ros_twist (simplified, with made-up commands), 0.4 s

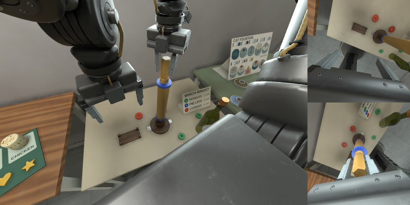R 373 -233 1090, 0 0 -100, -86 -52 0, 41. L 314 -44 1056, 0 0 -100, 0 -100 0, 110. Base. Camera 116 -39 1297, 55 -32 -77, -50 -86 0

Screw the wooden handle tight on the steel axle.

right_twist: {linear: {x: 0.000, y: 0.000, z: 0.001}, angular: {x: 0.01, y: 0.02, z: 2.16}}
right_gripper: {position: 0.041}
left_twist: {linear: {x: 0.000, y: 0.000, z: 0.000}, angular: {x: 0.00, y: 0.00, z: 0.00}}
left_gripper: {position: 0.110}
cmd_vel: {linear: {x: 0.000, y: 0.000}, angular: {z: 0.000}}
